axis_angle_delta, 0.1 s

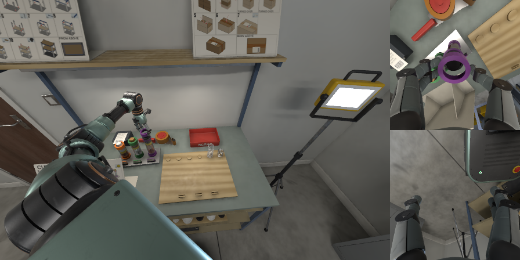R 74 -278 625, 14 -4 -99, 5 100 -4, 126, tips 0 -75 146, 12 74 147, -12 74 147. L 423 651 1106, 0 0 -100, -1 -100 0, 50, tips 0 34 145, 12 -34 146, -12 -34 146. Base. Head 35 43. Camera 119 50 1682, 60 42 -69, 57 -82 0

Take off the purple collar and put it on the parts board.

right position: 0.0 0.0 0.0; index: 0.0 0.0 0.0
left position: 0.2 -2.4 1.5; rotation: -0.86 0.49 0.14 0.1; gripper: 3.6; thumb: 0.0 -2.7 -0.8; index: 0.0 2.1 -0.5; middle: 0.0 2.2 -0.5
base: 0.0 0.0 0.0
head: -0.1 0.0
